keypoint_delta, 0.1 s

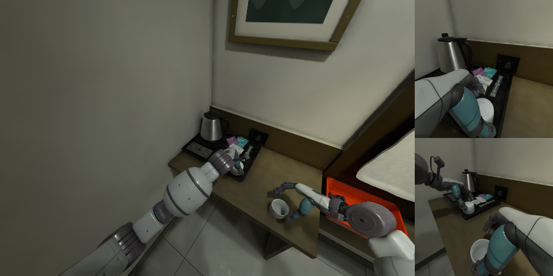R 333 616 257, -50 86 0, -1 -1 100, 87, tips 21 4 153, 30 111 155, 6 112 155. L 173 623 478, 51 86 7, 12 0 -99, 84, tips 21 -6 153, 30 -110 155, 5 -111 154. Base. Head 2 42. Camera 1470, 0 67 74, 100 0 0

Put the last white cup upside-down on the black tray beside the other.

R493521501503500493503502502t500500500i500500500m500500500 L490463500505496494504499503t500500500i500500500m500500500
